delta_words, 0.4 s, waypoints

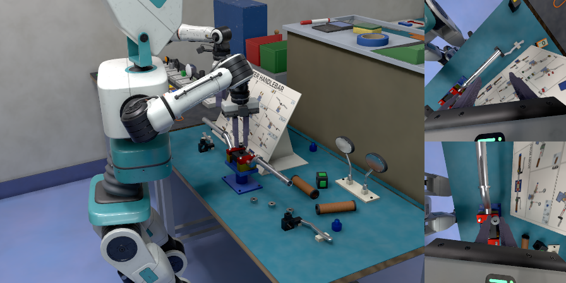R 69 786 1706, 0 100 0, 97 0 25, 23. L 1 681 1905, -5 100 4, 18 -3 98, 81. Base. Camera 930, -2 41 91, 100 5 0

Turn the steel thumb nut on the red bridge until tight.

R tipaway 0 open 15 L right 0 B500500500
